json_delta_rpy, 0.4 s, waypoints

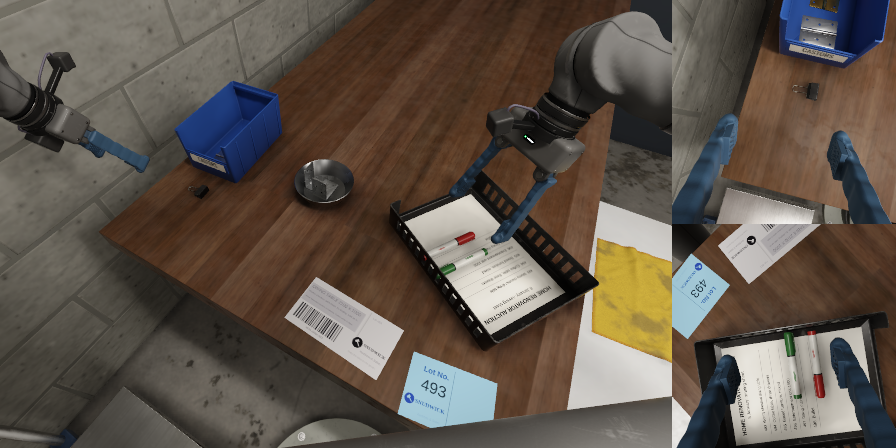R 420 -283 973, -11 31 -94, 94 34 0, 90. L 651 357 950, 38 -20 -90, -49 -87 -1, 90. Camera 93 -8 1418, 59 -7 -80, -11 -99 0

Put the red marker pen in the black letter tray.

{"right": {"position": {"x": -10.6, "y": 3.7, "z": -24.9}, "rotation": {"roll": 0.3, "pitch": 0.1, "yaw": 0.2}}, "left": {"position": {"x": 0.0, "y": 0.0, "z": -0.1}, "rotation": {"roll": 0.1, "pitch": 0.0, "yaw": 0.0}}}
